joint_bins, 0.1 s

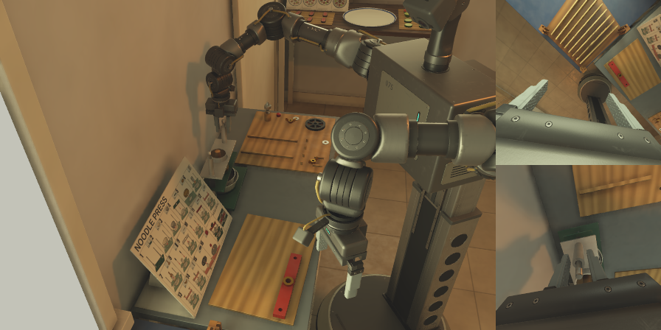R joints 107 59 -129 86 -66 10 55, 497 -537 212, 0 0 -100, -87 48 0, 32. L joints -40 142 44 95 -78 36 134, 517 391 472, 0 0 -100, 0 -100 0, 110. Torso joints 834. Base. Camera 831 888 1168, -22 -76 -61, -95 31 -4

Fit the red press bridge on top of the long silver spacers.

132 129 129 129 123 129 128 74 128 128 128 128 128 128 128 255 128 128 128 128
